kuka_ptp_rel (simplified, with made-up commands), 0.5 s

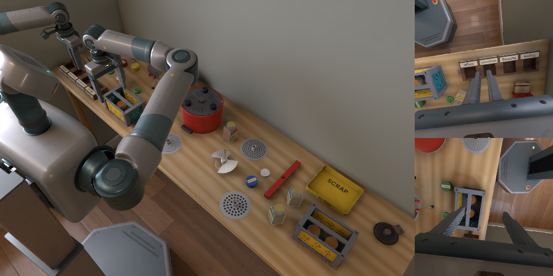R joints 96 -10 -87 93 -84 91 23, 441 206 189, 0 1 -100, -99 17 0, 100. L joints 108 75 -108 107 94 -87 -159, 515 503 146, 0 0 -100, 17 99 0, 16. Torso joints 722. Base. Camera -163 -663 1117, 52 35 -78, 56 -83 0

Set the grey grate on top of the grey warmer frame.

R: PTP_REL {A1 0.57, A2 0.41, A3 0.64, A4 2.64, A5 0.73, A6 0.17, A7 2.32}
L: PTP_REL {A1 -0.02, A2 -0.02, A3 -0.01, A4 -0.06, A5 0.01, A6 0.02, A7 -0.04}
